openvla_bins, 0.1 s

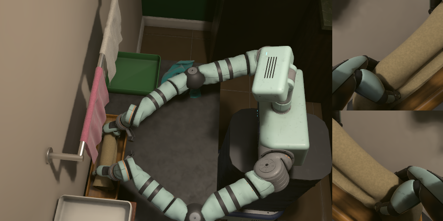R -233 114 1564, -8 53 84, -99 -12 -2, 33, tips 12 17 104, 18 62 105, 3 62 105. L -244 257 1492, -6 38 92, 99 11 2, 32, tips 12 -19 104, 18 -63 105, 4 -64 105. Base. Camera 1471, 2 -46 -89

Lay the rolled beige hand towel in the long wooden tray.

128 128 128 128 128 128 56 128 128 128 128 128 128 128 128 128 127 129 128 128 128 128 53 128 127 127 128 128 128 128 128 128 128 128 128
